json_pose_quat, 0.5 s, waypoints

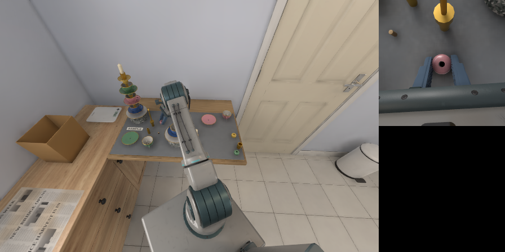R 681 -77 849, 0 50 -87, 100 0 0, 29. Base. Head -31 48. Camera -8 109 1553, 58 -35 -74, -52 -86 0
{"arm": {"position": [0.681, -0.077, 0.849], "rotation": [0.184, -0.682, -0.684, -0.183], "gripper": 0.029}, "base": [0.000, 0.000, 0.000], "head": [-0.541, 0.831]}

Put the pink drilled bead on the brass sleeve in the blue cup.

{"arm": {"position": [0.654, -0.084, 0.909], "rotation": [0.181, -0.678, -0.688, -0.183], "gripper": 0.022}, "base": [0.001, 0.000, 0.001], "head": [-0.539, 0.831]}
